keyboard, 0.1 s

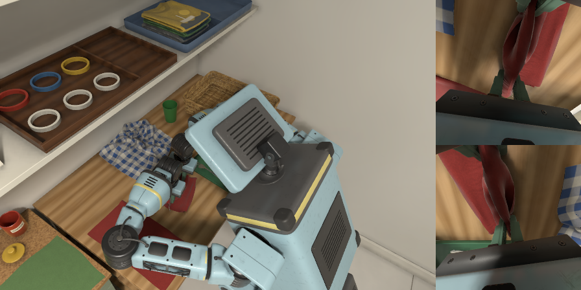R -82 1033 743, -5 100 2, -94 -5 33, 10. L -122 1033 635, -6 100 2, 94 6 -32, 20. Base. Camera 1867, 5 74 67, 100 -7 0

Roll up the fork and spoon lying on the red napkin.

R> a3 w2 i1 e1 j2 x2 L> a6 w3 i1 e1 j2 x3
